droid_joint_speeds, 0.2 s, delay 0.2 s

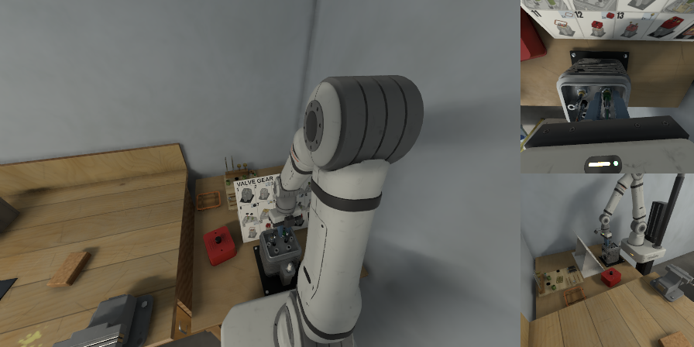R joints 6 11 140 -2 37 -13, 353 -38 174, -13 -1 -99, 15 -99 -1, 21. Torso joints 523. Base. Camera 7 132 785, 75 -16 -64, -21 -98 0

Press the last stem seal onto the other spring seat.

[0.00, -0.14, -0.03, 0.01, 0.16, -0.01, 0.81, 0.000, 0.000, 0.000, 0.00]
